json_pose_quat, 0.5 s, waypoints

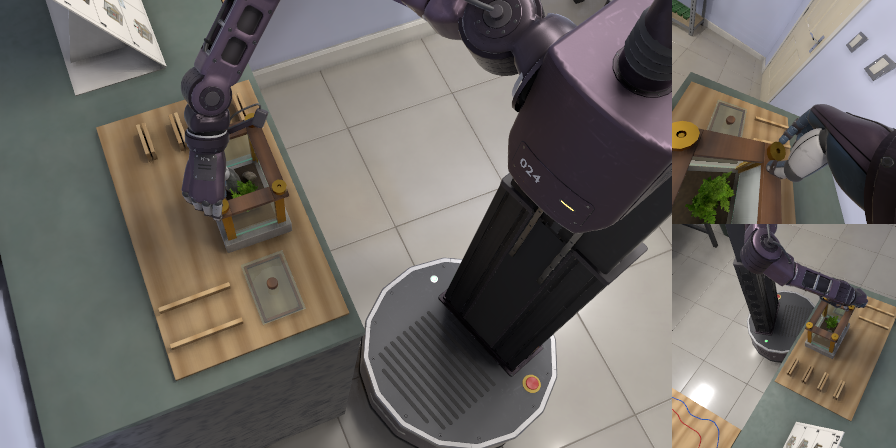R 398 -363 1040, 0 0 -100, 70 71 0, 16, tips 13 18 104, 13 57 106, 5 37 59, -8 34 53, -18 34 48. Base. Camera 592 127 2066, -28 -31 -91, -77 64 2
{"arm": {"position": [0.398, -0.363, 1.040], "rotation": [0.000, -0.379, -0.925, -0.002], "gripper": 0.016, "thumb": [0.013, 0.018, 0.104], "index": [0.013, 0.057, 0.106], "middle": [0.005, 0.037, 0.059], "ring": [-0.008, 0.034, 0.053], "little": [-0.018, 0.034, 0.048]}, "base": [0.000, 0.000, 0.000]}

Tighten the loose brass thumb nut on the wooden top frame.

{"arm": {"position": [0.399, -0.363, 1.040], "gripper": 0.000, "thumb": [0.001, 0.030, 0.105], "index": [0.024, 0.045, 0.104], "ring": [-0.009, 0.034, 0.052], "little": [-0.018, 0.034, 0.047]}}
